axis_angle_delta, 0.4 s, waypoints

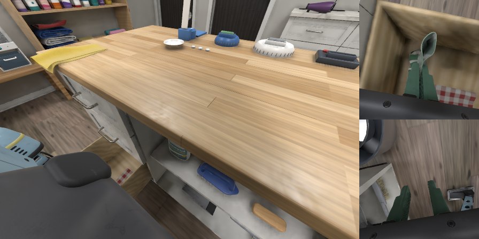R 240 -459 474, 0 -1 -100, -100 0 0, 31. L 128 615 376, -12 39 -92, 99 0 -13, 3. Base. Head 35 46. Camera 275 46 1008, 57 40 -72, 57 -82 0

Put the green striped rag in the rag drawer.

right position: 0.0 0.0 0.0
left position: 11.6 0.1 -11.3; rotation: 0.19 -0.86 0.47 0.4; gripper: 0.2
base: 0.0 0.0 0.0
